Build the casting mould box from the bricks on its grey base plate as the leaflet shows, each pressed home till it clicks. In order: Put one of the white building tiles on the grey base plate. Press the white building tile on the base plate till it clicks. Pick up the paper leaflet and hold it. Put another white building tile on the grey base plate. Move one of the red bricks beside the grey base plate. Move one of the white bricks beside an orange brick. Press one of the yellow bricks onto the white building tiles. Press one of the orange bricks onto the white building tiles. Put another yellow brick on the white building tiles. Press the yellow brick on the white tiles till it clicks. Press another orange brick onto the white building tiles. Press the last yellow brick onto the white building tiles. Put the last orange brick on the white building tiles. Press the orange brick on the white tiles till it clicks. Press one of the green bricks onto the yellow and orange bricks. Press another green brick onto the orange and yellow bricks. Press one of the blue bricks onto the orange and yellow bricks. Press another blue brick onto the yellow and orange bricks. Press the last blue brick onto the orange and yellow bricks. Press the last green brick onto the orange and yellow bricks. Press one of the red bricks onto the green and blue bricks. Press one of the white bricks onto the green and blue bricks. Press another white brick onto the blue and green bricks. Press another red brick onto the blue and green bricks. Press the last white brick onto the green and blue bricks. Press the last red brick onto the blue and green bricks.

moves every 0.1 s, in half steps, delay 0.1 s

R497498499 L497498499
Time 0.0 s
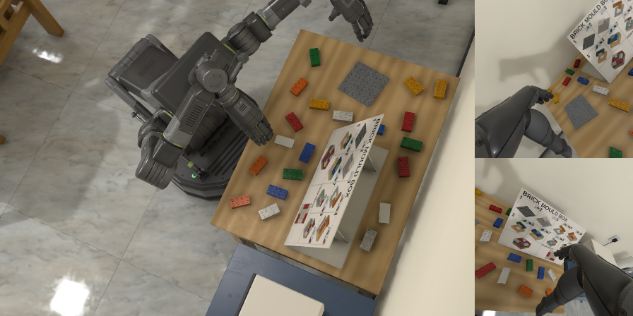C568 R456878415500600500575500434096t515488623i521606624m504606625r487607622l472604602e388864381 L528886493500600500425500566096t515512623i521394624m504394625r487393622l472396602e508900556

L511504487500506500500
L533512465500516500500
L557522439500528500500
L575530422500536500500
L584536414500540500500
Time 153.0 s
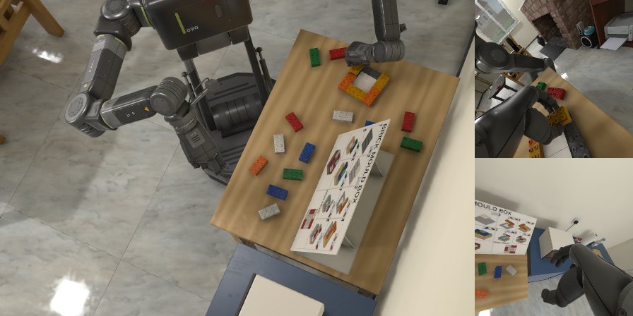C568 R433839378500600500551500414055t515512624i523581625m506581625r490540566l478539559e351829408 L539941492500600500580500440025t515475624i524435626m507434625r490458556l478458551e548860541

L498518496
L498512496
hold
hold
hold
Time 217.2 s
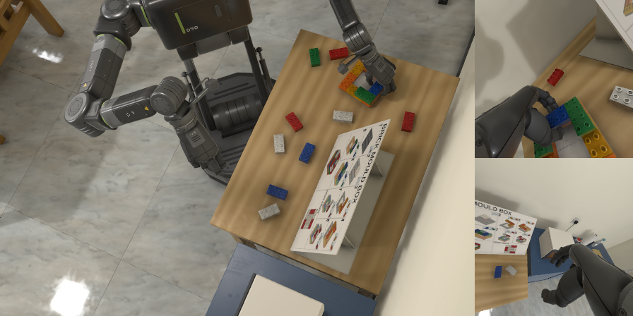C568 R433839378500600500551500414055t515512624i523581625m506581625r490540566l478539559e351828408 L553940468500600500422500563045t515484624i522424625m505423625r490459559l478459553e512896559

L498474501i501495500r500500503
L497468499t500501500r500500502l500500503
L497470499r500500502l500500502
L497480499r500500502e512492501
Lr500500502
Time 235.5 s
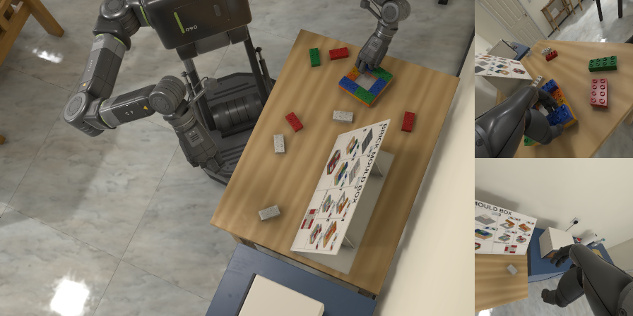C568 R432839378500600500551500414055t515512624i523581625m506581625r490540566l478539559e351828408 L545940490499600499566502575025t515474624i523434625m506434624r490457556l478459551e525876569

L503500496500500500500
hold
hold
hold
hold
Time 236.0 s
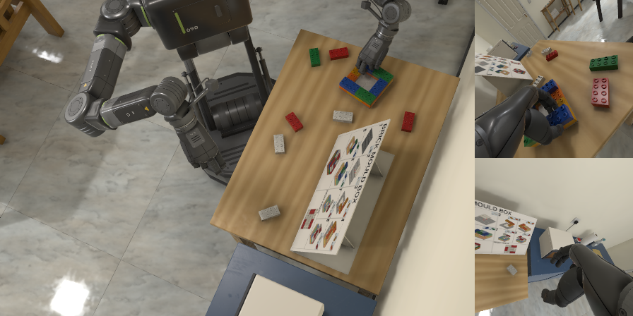C568 R433839378500600500551500414055t515512624i523581625m506581625r490540566l478539559e351828408 L546940489499600499566502575025t515475624i523434625m506434624r490457556l478459551e525876568

hold
hold
hold
L498510501
L499516503501500502500
L501520502
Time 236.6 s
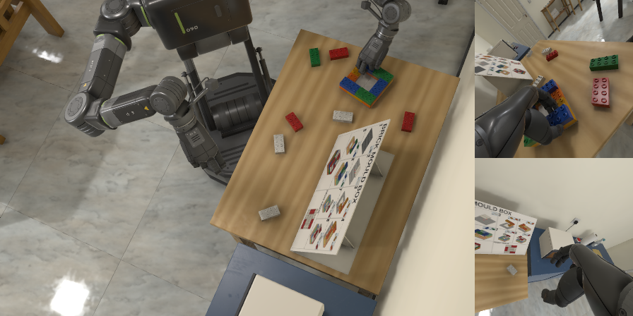C568 R433839378500600500551500414055t515512624i523581625m506581625r490540566l478539559e351828408 L546940489499600498566502575025t515475624i523434625m506435624r490457556l478459551e525876568

L501526502
L501530502502500504500
L504534503501500506500
L504502498500500500500
hold
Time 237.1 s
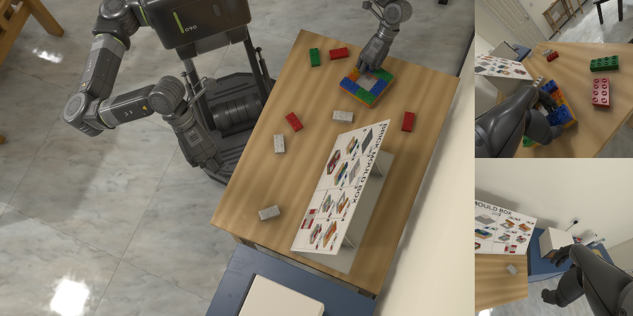C568 R432839378500600500551500414055t515512624i523581625m506581625r490540566l478539559e351828408 L546940489497600498567504575025t515475624i523435624m506435624r490457556l478459551e525877567

L503504496
hold
hold
hold
hold
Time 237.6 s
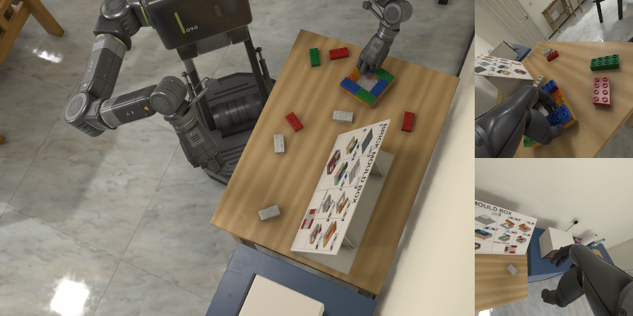C568 R433839378500600500551500414055t515512624i523581625m506581625r490540566l478539559e351828408 L546940489498600497567503575025t515475624i523435624m506435624r490457556l478459551e525877568

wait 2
L499504498504498498500t502481495i499508498m500508497
L499504498506496495500t500501500i500501500m500501500
Li500499500m500499500
L498504501504498498500t500501500i500498500m500498500
L500502500t500501499i500497500m500498500
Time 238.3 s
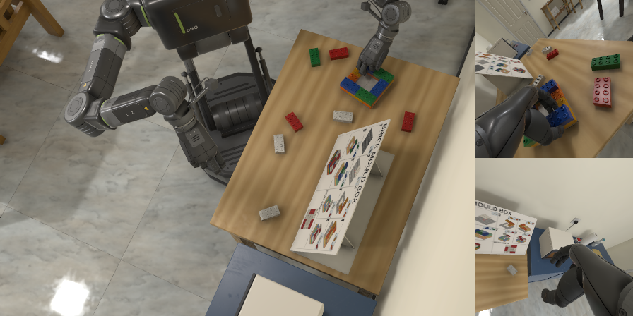C568 R433839378500600500551500414055t515512624i523581625m506581625r490540566l478539559e351828408 L546940489500600500565500576029t515478624i523434624m506433624r490457556l478459551e525876568

L500500500t500502500i500496501m500497500
L500492500t500505500i500490502m500494501r500501502l500501502
L498482501t500503501i500488502r500502506l501502505
L497472499t500501500i501490500r500501505
L497472499i501499500m500498500r500501503
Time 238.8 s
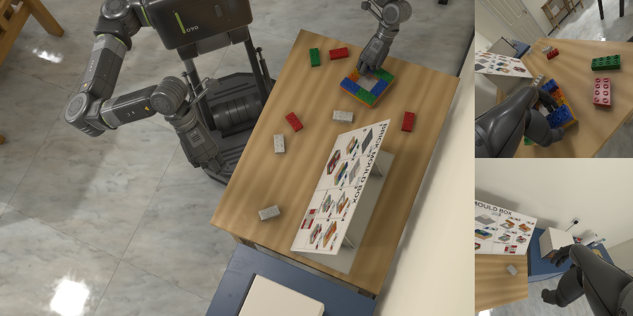C568 R433839378500600500551500414055t515512624i523581625m506581625r490540566l478539559e351828408 L547939489500600500565500576042t515482625i523423626m506427625r490459560l479460555e525875568

L497482499i500503500r500500502l500500502
L497492499i500504500r500500502
Lr500500502l500500502
Lr500500502
Lr500500502l500500502
Lt500496500i500505500m500505500r500501502
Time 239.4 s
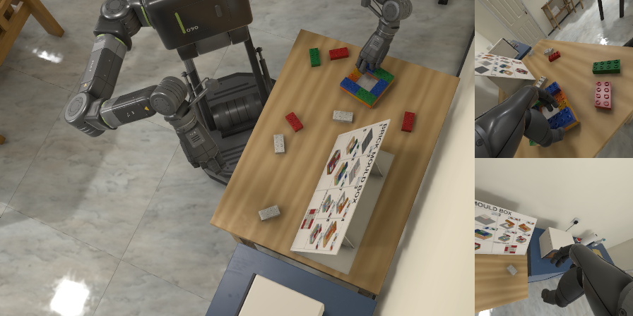C568 R433839378500600500551500414055t515512624i523581625m506581625r490540566l478539559e351828408 L546936489500600501565500576040t515481624i524425625m506426625r490459565l478461559e525874569

L500496500
Lt500496500i500505500m500505500
L500496500t500496500i500505500m500505500
Lt500496500i500505500m500505500
L497496499t500496500i500505500m500505500
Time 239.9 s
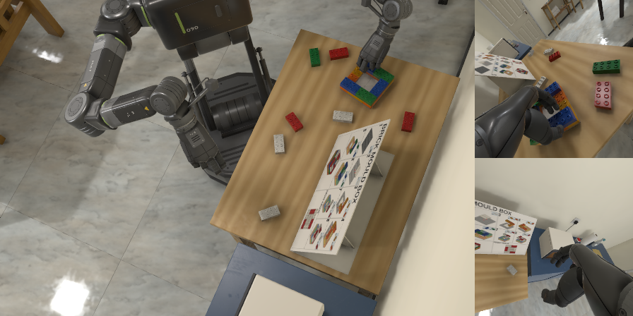C568 R433839378500600500551500414055t515512624i523581625m506581625r490540566l478539559e351828408 L547935489500600501565500576026t515475624i524434625m506434625r490460566l478461560e526874569

L497496499t500496500i500505500m500505500
L498494501t500496500i500505500m500505500
Lt500496500i500505500m500505500
Lt500496500i500505500m500505500
L498496501500502500500t500496500i500504500m500504500
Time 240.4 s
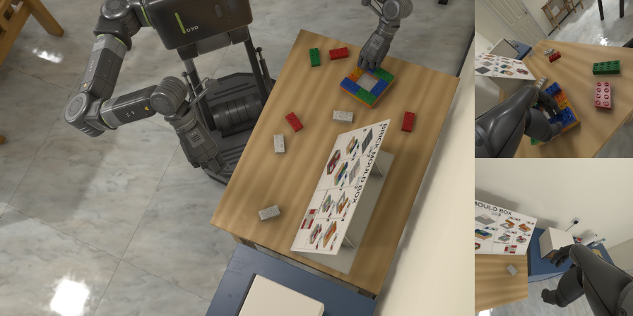C568 R433839378500600500551500414055t515512624i523581625m506581625r490540566l478539559e351828408 L547935489500600500565500576012t515469624i524441626m506442625r490460566l478461560e525874569

Lt500496500
L500496500t500495500
L499496498t500497500i500501500
L499500498t500495498i499503499m500503499r500500499l501500499
L497506499t500498500i500501500m500500501r499500500l501500500
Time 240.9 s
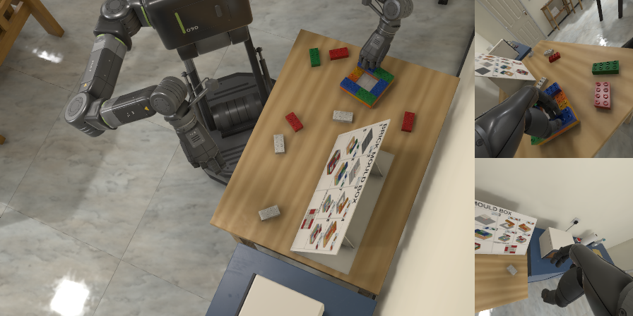C568 R433839378500600500551500414055t515512624i523581625m506581625r490540566l478539559e351828408 L547934489500600500566500575003t515463624i524445625m506445625r490460566l479461560e526874569

L498512501t500496499i500502499m500502499
L498516501t501492498i499504499m500503498r500499498l500500498
L500520500t500501500i500498500m500498500r501500500l500501500
L501528502t500503501m500497501r500500501l500500501
L504532503i501494502l500500501
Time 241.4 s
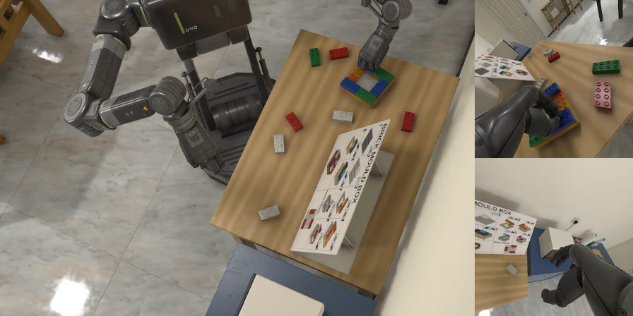C568 R432839378500600500551500414055t515512624i523581625m506581625r490540566l478539559e351828408 L546936489499600499566501575000t514459623i523449623m506447623r490460566l479461559e525875568

L506532503t501503501
L504502498500500500500t502497499i501496502m500499501r500500499l500500499
Lt502492497i500498501m500501500r500500497l501500497
Lt502489496i500501500m500503499
Lr500500497l501499497
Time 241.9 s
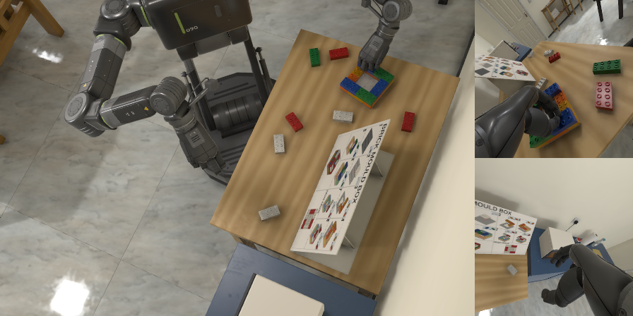C568 R433839378500600500551500414055t515512624i523581625m506581625r490540566l478539559e351828408 L546936488499600499566502575000t515457622i523448623m506447623r490460564l479461557e525875568

Lr500500497l501499497
hold
L500500500m500503499r500500497l500500498
Ll500500498
L501498502t500506503i501496502m500497502r500500505l500501504
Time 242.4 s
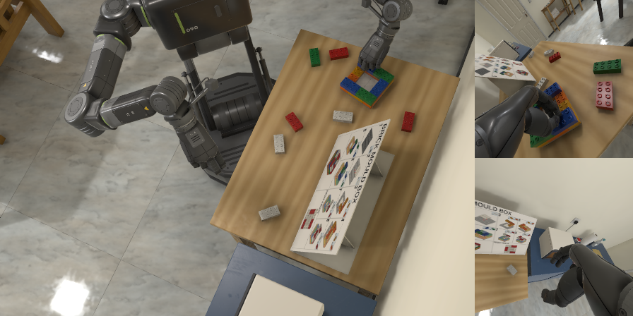C568 R433839378500600500551500414055t515512624i523581625m506581625r490540566l478539559e351828408 L546936488499600499566501575000t515456622i523448624m506448624r490460559l479460554e525875568

L500498504502500499500
L500498509504500498500t500505502m500497501
Li500497501l500500502
Lt500502500m500499500r500500501
Ll500500501
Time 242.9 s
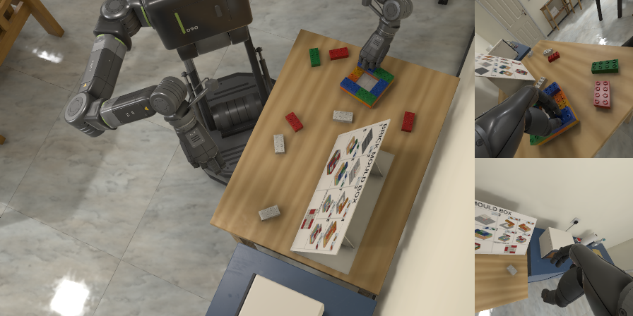C568 R433839378500600500551500414055t515512624i523581625m506581625r490540566l478539559e351828408 L547935490500600500566500575003t515462624i523445625m506444625r490460566l479461559e525875569

Li500498500
hold
L500500500t500505500i500492500m500495500
L500498500t500506500i500490500m500492500
L499494498i501490501m500492501
L497488499i501495501
L499484489i500502500m500500501
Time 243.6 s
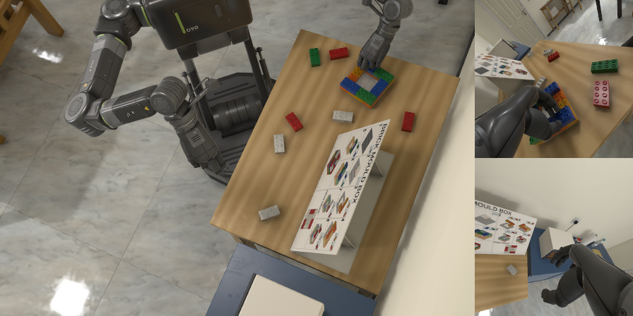C568 R433839378500600500551500414055t515512624i523581625m506581625r490540566l478539559e351828408 L547935490500600500566500575018t515468624i524434625m506436625r490460566l478461559e525874569

L499484476m500502500
L500486470i500503500
L500492482
L499496494i500501500
hold
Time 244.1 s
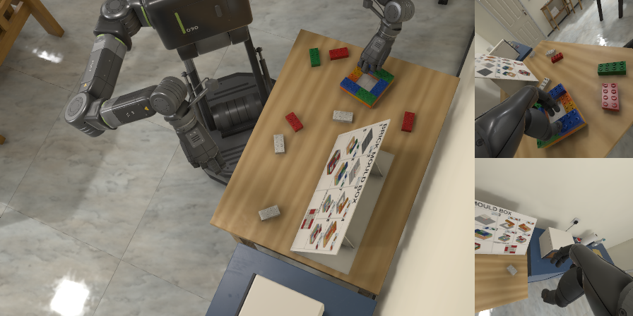C568 R433839378500600500551500414055t515512624i523581625m506581625r490540566l478539559e351828408 L547932485500600501566500575016t515469624i524437626m506438626r490460566l478461559e528874567

hold
L469496514500514500500t500505500i500495500m500495500
L438496528500530500500t500511500i500489500m500489500
L407496542500546500500t500513500i500487500m500487500
L387498552500556500500e462510531
